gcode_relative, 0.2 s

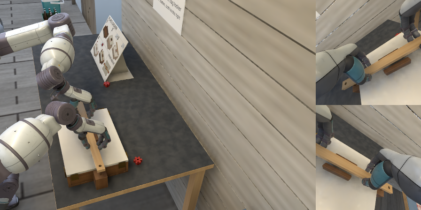R 579 -447 124, -1 0 -100, 100 -1 -1, 26, tips 27 32 153, 30 78 154, 6 80 153. L 573 -246 126, 1 1 -100, -100 0 -1, 26, tips 15 -35 152, 29 -81 154, 6 -81 155. Base. Camera 442 -1332 1050, 33 71 -62, 93 -37 7

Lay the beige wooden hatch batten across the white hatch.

T1 G91 G1 X0.1 Y0.0 Z-2.1 A0.0 B0.0 C0.0 S11.2
T2 G91 G1 X0.5 Y0.8 Z-3.9 A0.0 B0.0 C0.0 S11.0
